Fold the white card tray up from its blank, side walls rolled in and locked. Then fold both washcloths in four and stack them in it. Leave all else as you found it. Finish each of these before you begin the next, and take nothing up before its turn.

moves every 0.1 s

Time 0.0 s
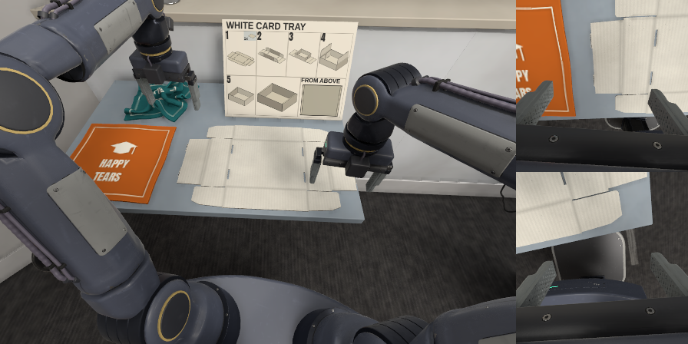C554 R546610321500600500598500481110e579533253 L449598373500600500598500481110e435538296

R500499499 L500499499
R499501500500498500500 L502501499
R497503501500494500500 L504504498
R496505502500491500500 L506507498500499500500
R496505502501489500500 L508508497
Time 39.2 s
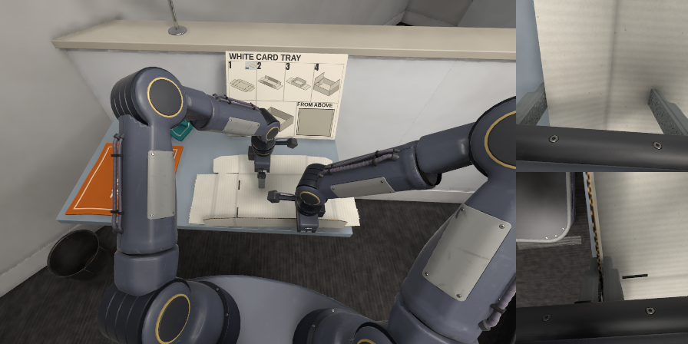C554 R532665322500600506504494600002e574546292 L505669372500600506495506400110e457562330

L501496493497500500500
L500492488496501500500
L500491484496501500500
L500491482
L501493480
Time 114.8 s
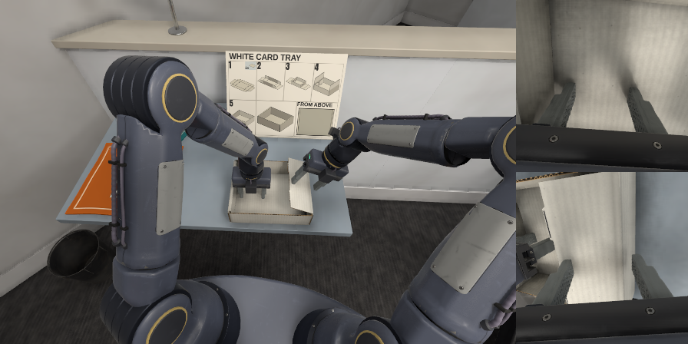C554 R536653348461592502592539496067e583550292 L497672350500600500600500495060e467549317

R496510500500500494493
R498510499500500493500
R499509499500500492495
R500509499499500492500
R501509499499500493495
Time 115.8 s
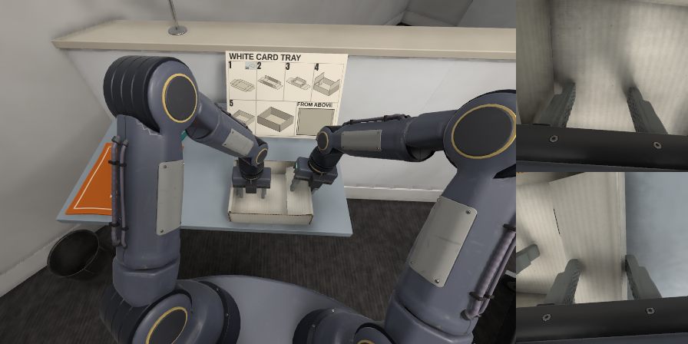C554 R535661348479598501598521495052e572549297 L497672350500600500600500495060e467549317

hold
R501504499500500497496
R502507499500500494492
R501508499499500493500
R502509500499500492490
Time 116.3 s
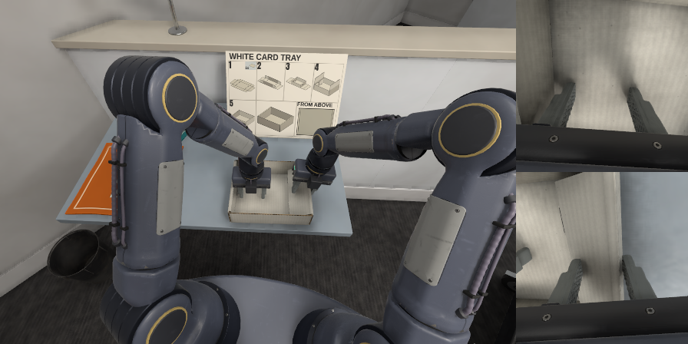C554 R536663348486599500599514495045e568549298 L497672350500600500600500495060e467549317

R501510499500500493500e487503507
R500510499500500494495
R501510499500500495500
R500510499500500495497
R500510499500500496500
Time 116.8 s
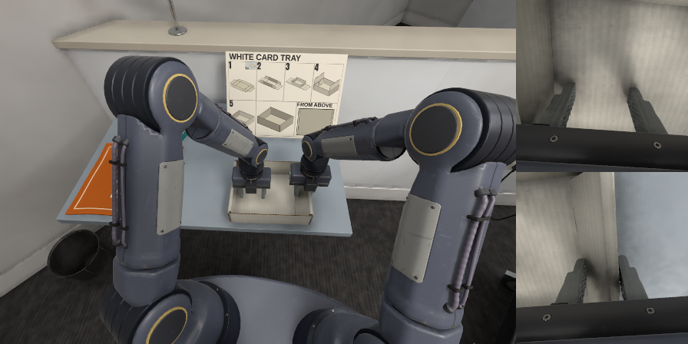C554 R537667348498600500600502495034e561551301 L497672350500600500600500495060e467549317

R500509499500500498492
R500506499
R498505499500500500490
R500505499
R500504499500501500490
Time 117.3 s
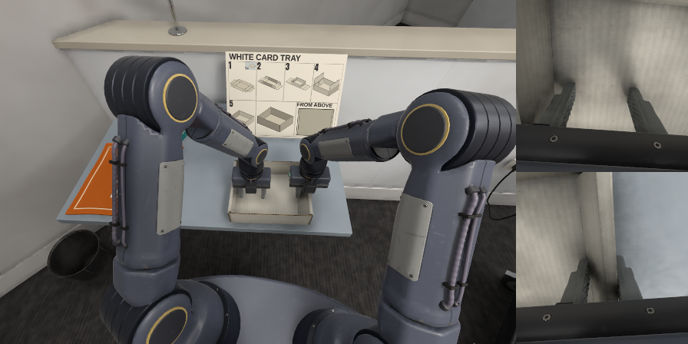C554 R538669348500600500600500495027e560552302 L496672350500600500600500495060e467549317

R502504499500501499490
R503504499500500499490
R503504499
R504504499 L499506499
R504504499500500497490
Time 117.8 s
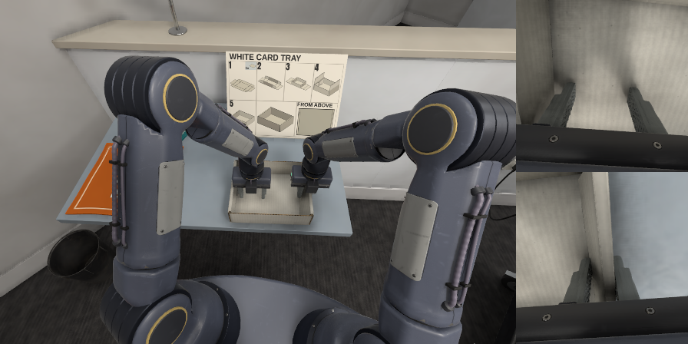C554 R539669348498600500600502495023e562551301 L497672350500600500600500495060e467549317

R505504499
hold
hold
R505504499499501497490
hold
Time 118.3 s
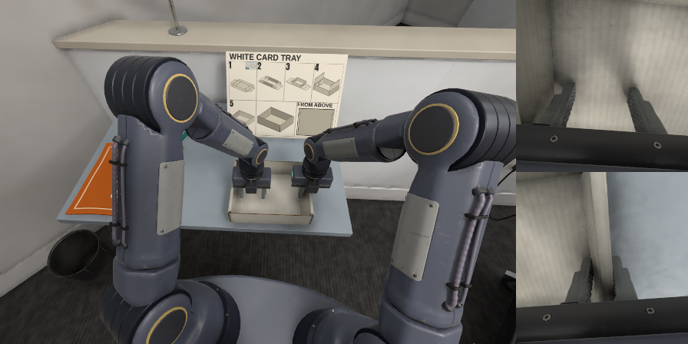C554 R539669348498600500600502495020e562551301 L497672350500600500600500495060e467549317

R504505499500500498490
R503505499500500498491
R502505499499500498492
R502505499499500498492
R501504499500500498494
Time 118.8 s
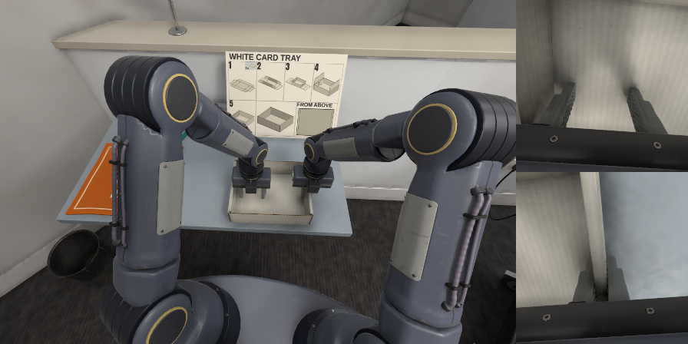C554 R540669348499600500600501495010e561551301 L496672350500600500600500495060e467549317

R500504499500500499495
R499504499500501500495
R499504499500501500497
hold
hold
R499505499500500500500
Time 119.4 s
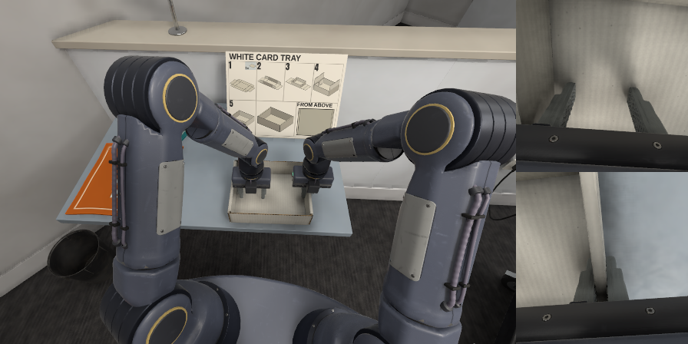C554 R540669348500600500600500495009e561551301 L496672350500600500600500495060e467549317

R499506499
R499508499
R499509499500500500507
R499509499
R499507498
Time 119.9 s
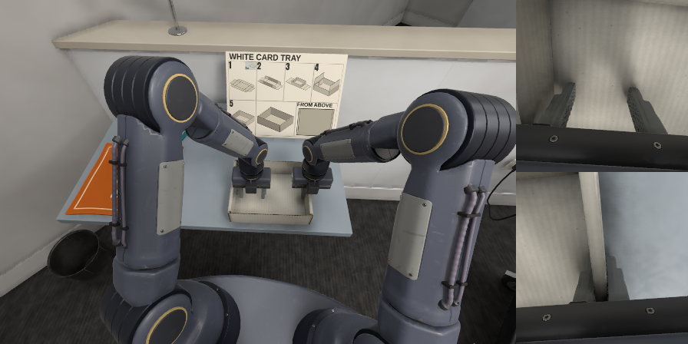C554 R540670348501600500600499495010e560552302 L497672350500600500600500495060e467549317

R499506498
R499506498
hold
hold
hold
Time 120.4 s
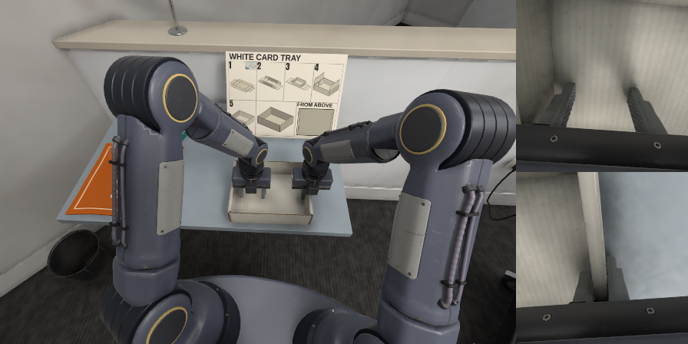C554 R540671348501600500600499495009e560552302 L497672350500600500600500495060e467549317

L499490499
L499475499
L500466499
L501466499
L500467499
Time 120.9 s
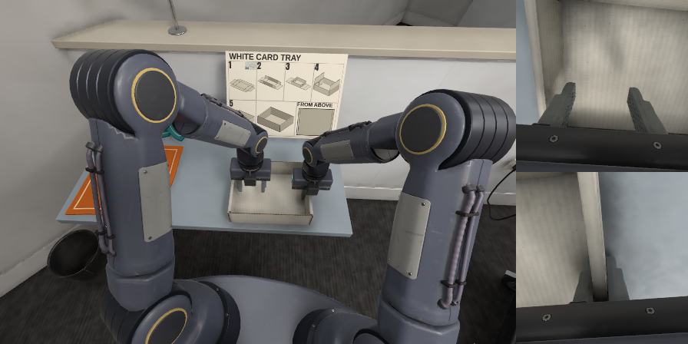C554 R540672348501600500600499495009e560552302 L496660350500600500600500495060e462543310

L500471499
L500474499
L500478499
L500487500
hold
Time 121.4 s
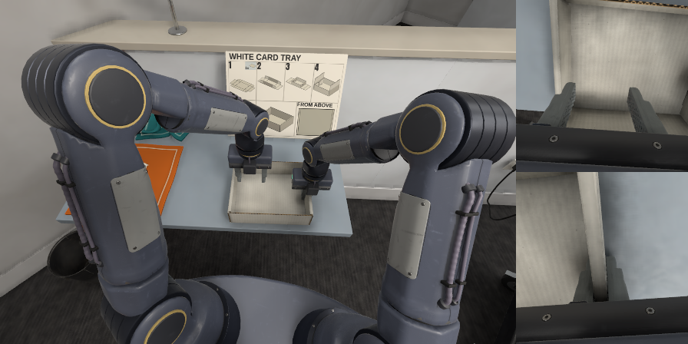C554 R540672348501600500600499495009e560552302 L496648350500600500600500495060e457539303

L500500499
hold
hold
hold
R499500499 L498492499
R500498500 L495484499
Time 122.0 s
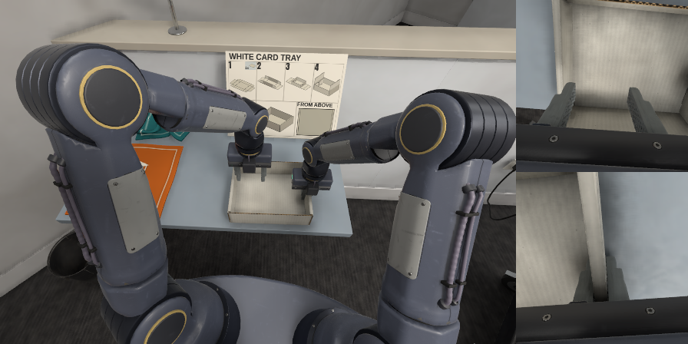C554 R540672348501600500600499495009e560552302 L496645349500600500600500495060e456539303

R504498500 L492481499
R510498500 L488482499
R514499500 L484484499
R516500500500501500500 L481486499
R519500500 L478487498
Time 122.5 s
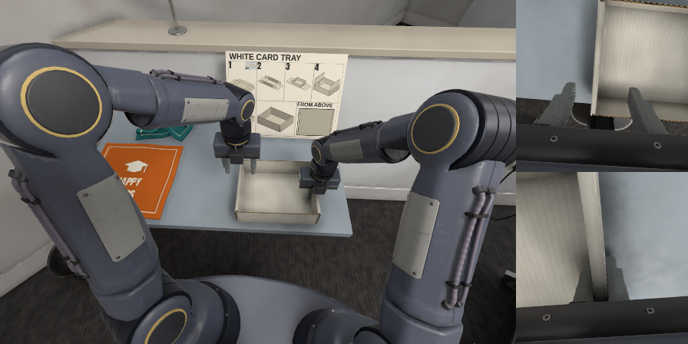C554 R547671348500600500600500495009e564552301 L488636349500600500600500495060e449536296

R520499500 L477489498
R520499500 L475491498
R521499500 L475493498
R521499501 L484495499
R521500501 L494498499
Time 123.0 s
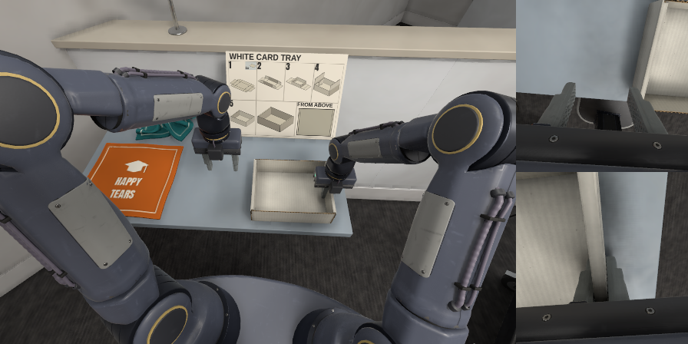C554 R558671349501600500600499495009e570552300 L477633349501600500600499495060e442534291

R519500500
R517500500
R514499500
R512499500
R507499499
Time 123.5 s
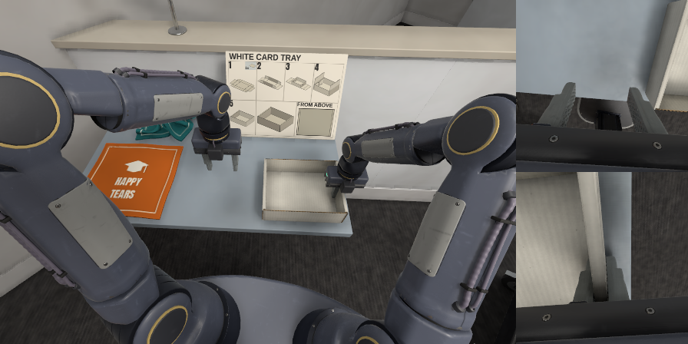C554 R566671349500600500600500495009e575553299 L477633349500600500600500495060e442534291

hold
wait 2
R500500500500500500510
R500500500500500500504
R499499499500501500513
R499498499
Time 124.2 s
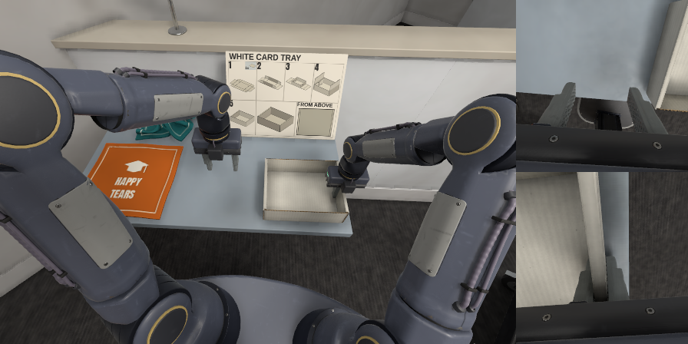C554 R566671349500600500600500494009e575553299 L477633349500600500600500495060e442534291

R500496499500500500517
R500494499
R500494499
hold
hold
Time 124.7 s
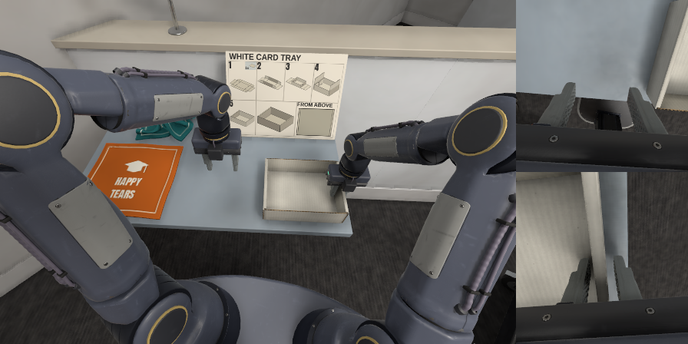C554 R566669349500600500600500494026e575552298 L477633349500600500600500495060e442534291

hold
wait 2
R500483499
R500467499
R499464500
R499473499
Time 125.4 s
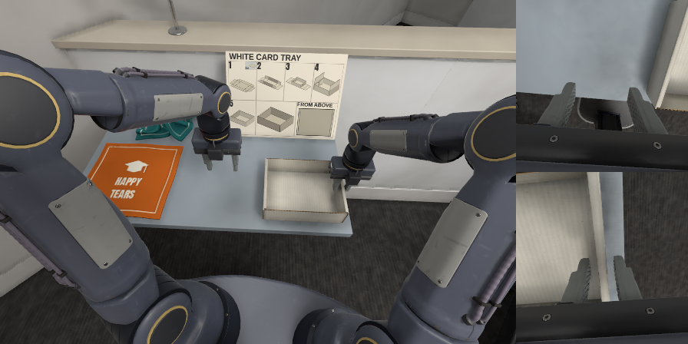C554 R566659349500600500600500494026e576547292 L477633349500600500600500495060e442534291

R498481500
R496487500
R490494500
R484498500
R487503499
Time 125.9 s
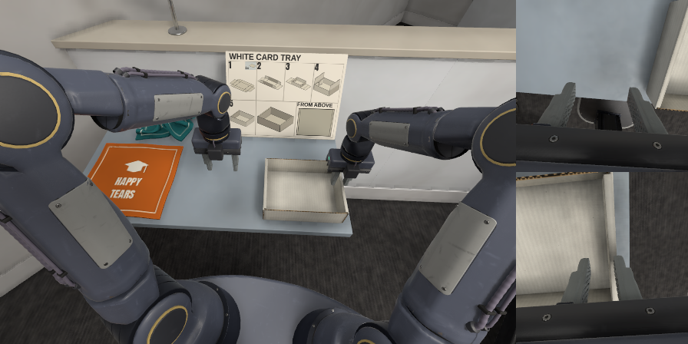C554 R561653350500600500600500494026e574545290 L477633349500600500600500495060e442534291

R494507499
R499508499
R501506499
R501504499
hold
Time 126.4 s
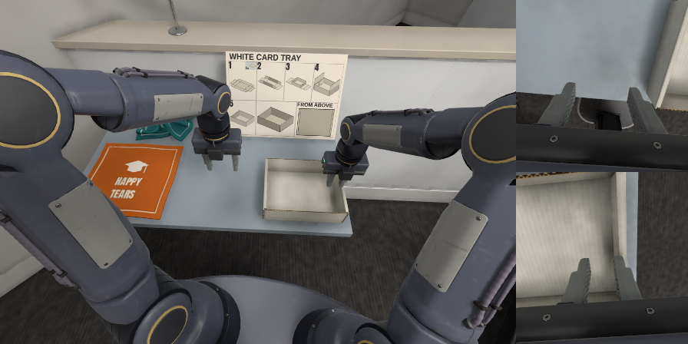C554 R560656350501600500600499494026e573546292 L477633349500600500600500495060e442534291

hold
R500494499500500500504
R500486499500500500509
R499480499
R498479499500500501507
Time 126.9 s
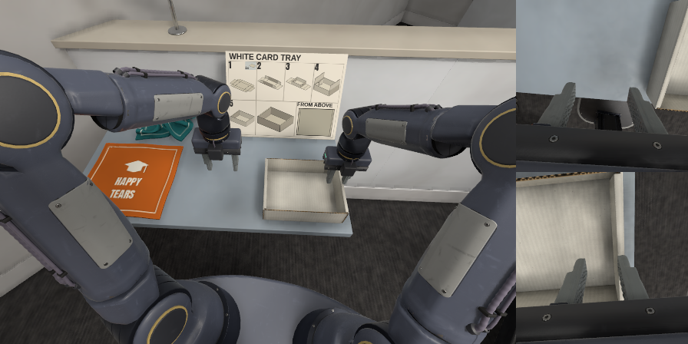C554 R560649350501600500600499494041e573544289 L477633349500600500600500495060e442534291

R495480499
R491481498500500500506
R485482496
R479482496500500500506
R473482495
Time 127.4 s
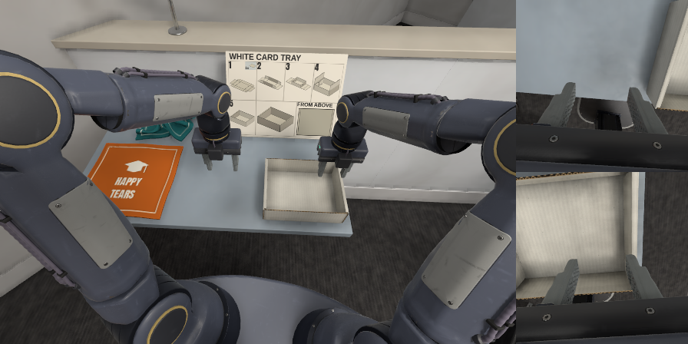C554 R552640349500600500600500494053e571541284 L477633349500600500600500495060e442534291

R468482494500500500507
R464482493
R464484493
R477491495
hold
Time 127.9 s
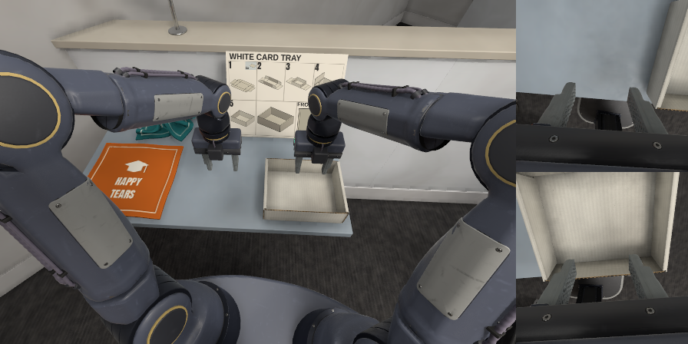C554 R537633346501600500600499494060e565539282 L477633349500600500600500495060e443534291

hold
hold
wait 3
R501499498
hold
hold
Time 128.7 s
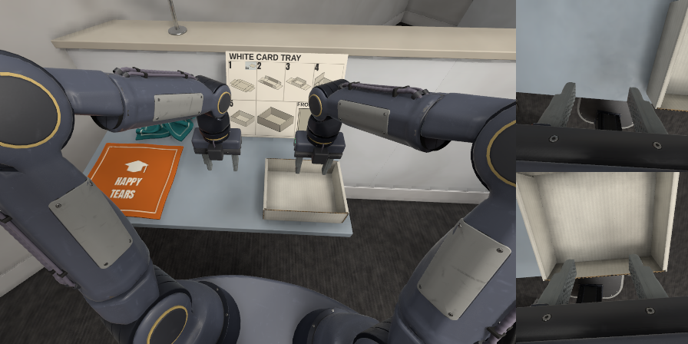C554 R537633346500600500600500494060e565539282 L477633349500600500600500495060e442534291

hold
B500502500
B500509502
B500519503
B501529505
B501538507
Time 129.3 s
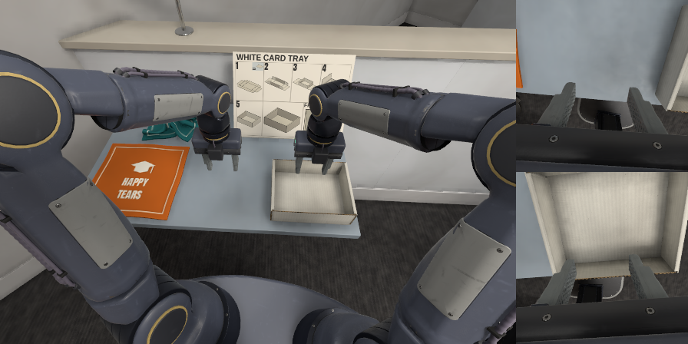C554 R537633346500600500600500494060e565539282 L477633349500600500600500495060e442534291

B500545508
B500553509
B501558510
B501565511
B501567511
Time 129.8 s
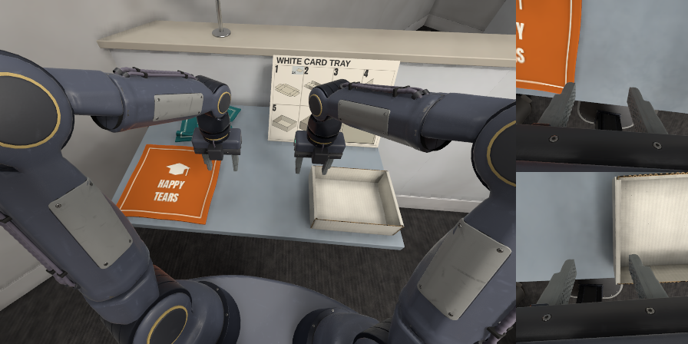C554 R537633346500600500600500494060e565539282 L477633349500600500600500495060e442534291

B500570512
B500569512
B501568512
B501565511
B500560510
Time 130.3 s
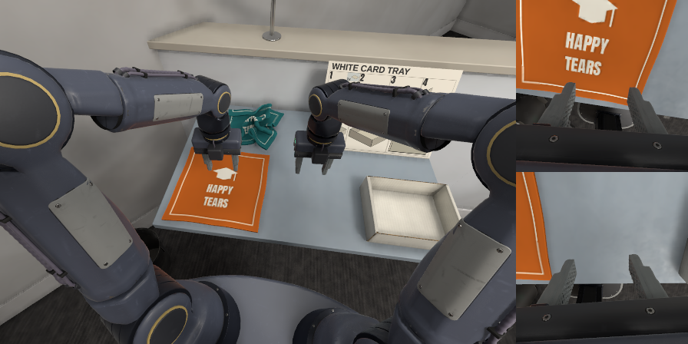C554 R537633346500600500600500494060e566538282 L477633349500600500600500495060e443534291

B500554510
B501547509
B501539507
B501531505
B500522503
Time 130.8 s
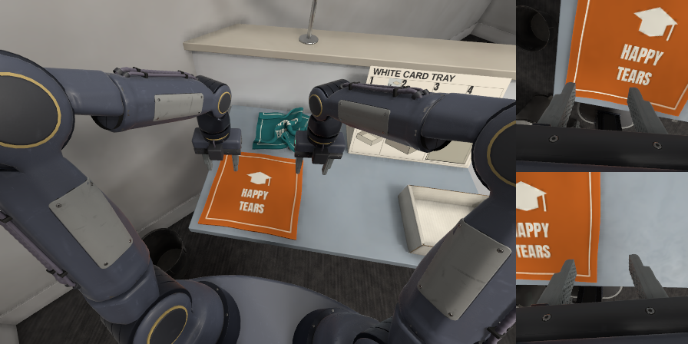C554 R537633346500600500600500494060e566538282 L477633349500600500600500495060e443534291

B500511502
hold
hold
hold
hold
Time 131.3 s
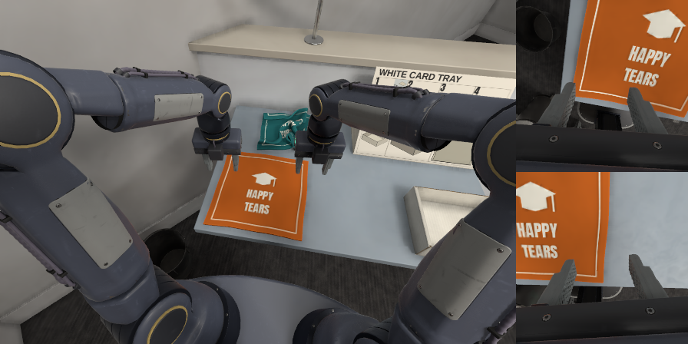C554 R537633346500600500600500494060e565539282 L477633349500600500600500495060e442534291

R500502502500497500500 L500502502500504500500
R501505505500494500497 L501504506500508500500
R502506507500492501500 L501506509500510500500
R501506507500490501500 L500507510500511499497
R501507508500489500500 L500508510500512499500
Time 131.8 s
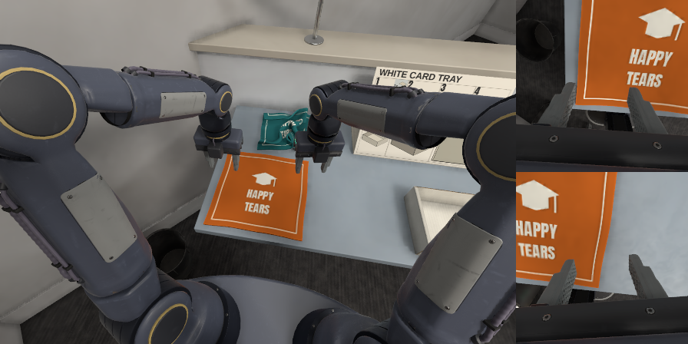C554 R537635349499600499600501506057e566540285 L477636353501600499598499481060e444536295

R501509509500488500500 L500508512500513500500
R501509510500488501500 L500509513499515500500
R501509511500487501500 L500509513499516500500
R502510511500486500500 L500510514500516499500
R501511511500486500497 L500510515500516499500
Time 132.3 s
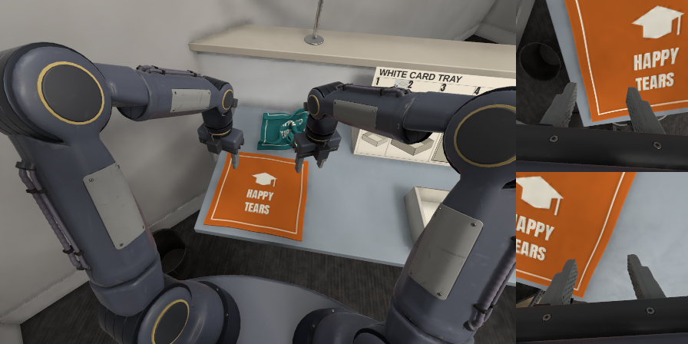C554 R538641355499600499596501529057e566545292 L477641360501600498589498455057e445540303

R501511512500486501500 L500511516500517499497
R501511513499485501496 L500511515500518500500
R502511513499484501500 L500511516500518500500
R502511512500484501500 L500511516500518499500
R502511512500485501500 L500511516500518499500
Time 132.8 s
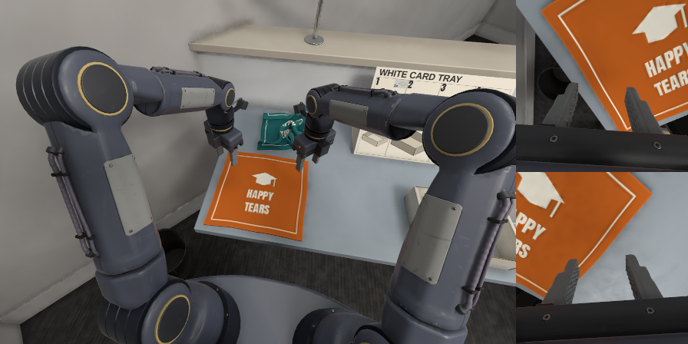C554 R539647362498600497583503555053e568552300 L477647369501600496569496428054e446546313

R501511513500485500497 L500511516500518500497
R501512514500484500500 L500511517500519500500
R501512513500484501500 L500511516499519499500
R502511512500484501500 L500512516499518499500
R502511512500485501500 L500511515500517499500
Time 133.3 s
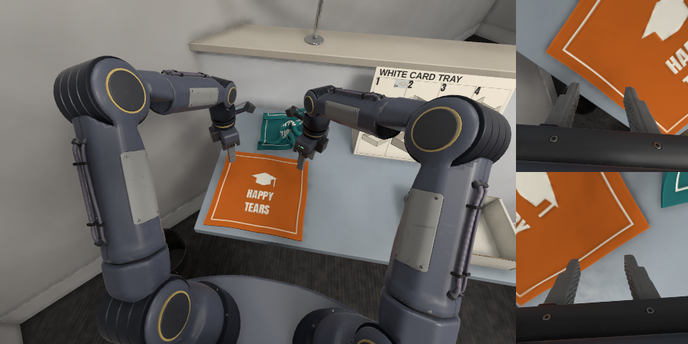C554 R540654369498600495563505577050e568560307 L477654379501600494540494409051e447554322

R501511512500485501500 L500511515500517500500
R501510512500486501497 L500510515500517500497
R502510511500487500500 L500510515500516499500
R501510510500487500496 L500509514500516499496
R501509510500487501500 L500509512500515500500
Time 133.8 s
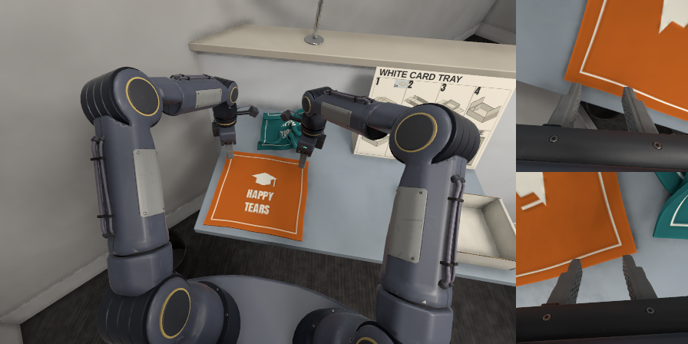C554 R540660376498600494541506591046e568568313 L477660387500600493510493401047e447563329

R502508509500488501500 L500508512500513500500
R502507508500490500500 L500507511500512499500
R501507508500491500500 L500506510500512499500
R501506507500491501500 L500506509500511500500
R501505505500492501500 L500505507500509500500
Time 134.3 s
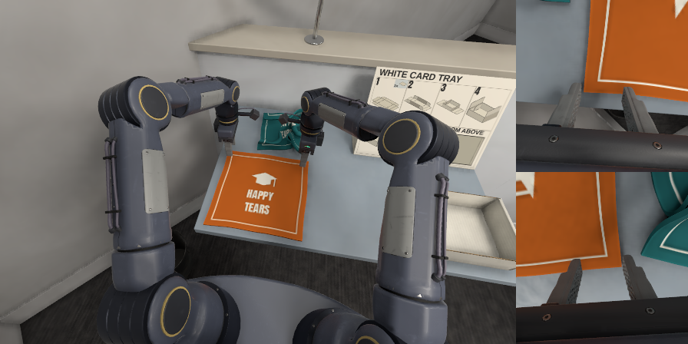C554 R541664381498600493522507597046e568575317 L477664393499600493486493401047e448570334

R501503503 L501503503
hold
R500499499 L500499499
L500499499
hold
hold
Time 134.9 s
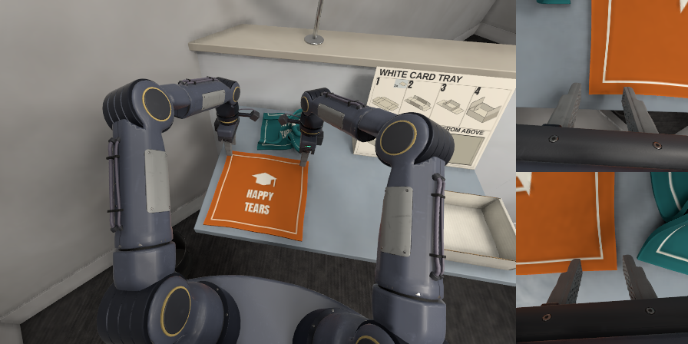C554 R541665382498600493518507598046e567576318 L477665394499600493482493402047e448571335

R501506499 L500506498
R502512499 L499512497
R502514499 L499514497
R501511498 L499510498
R500508498 L500507499
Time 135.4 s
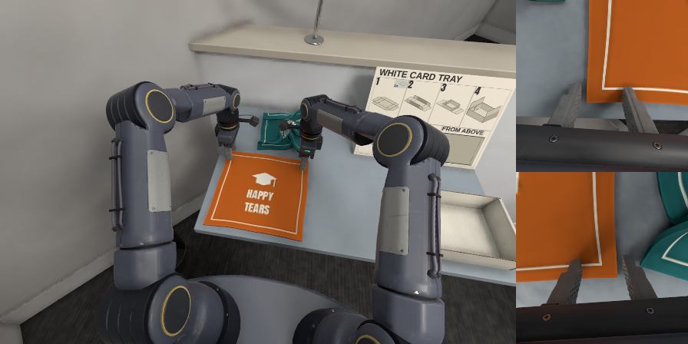C554 R542671382498600493518507598046e567579319 L477671394499600493482493402047e448573336

R500505499 L500505499
R501503499 L500503499
R501501499 L500502499
R500500499
hold
hold
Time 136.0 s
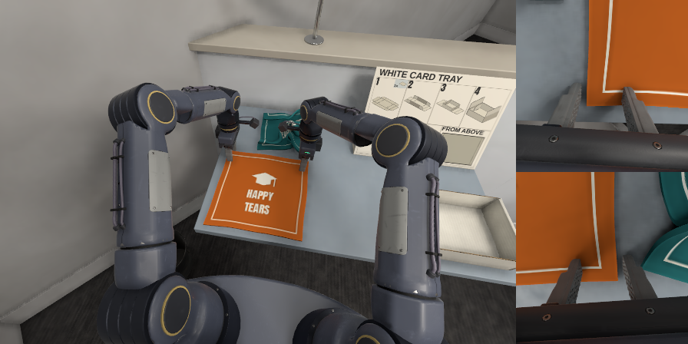C554 R542672382498600493518507598046e567580319 L477672394499600493482493402046e448574337

R500500498500499500494 L500500498500500500494
R500500497500499500488 L499500497500500500487
R500500496 L499500495
R499500495500500500482 L499500495500500500481
R500499495 L499499495
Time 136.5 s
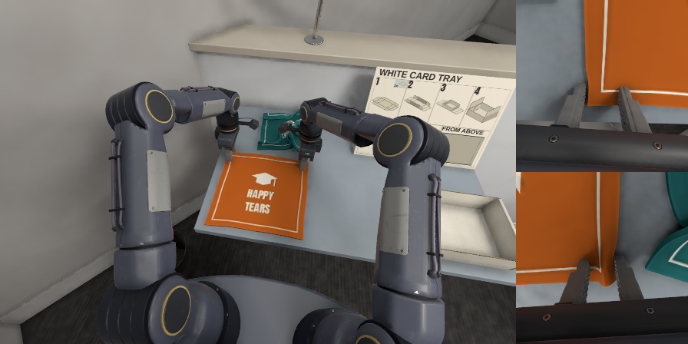C554 R541672381498600493517507598028e568579319 L477672393499600493482493402030e448574336

R500500496500500500492 L500499496500500500490
R500500496 L500500496501500500493
R500499496501500500495 L499499495501500500490
R499500495 L499499495
R499500495500500500494 L499500496500500500492
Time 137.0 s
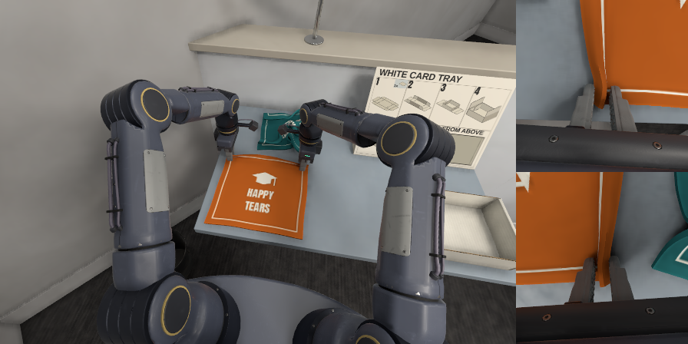C554 R541672379498600493517507598011e568577318 L476672391499600493482493402011e447572335

R500499495 L499500496
R500500496500500500495 L500500496500500500495
R500500496500500500495 L500500495500500501495
hold
R500500497 L499500497
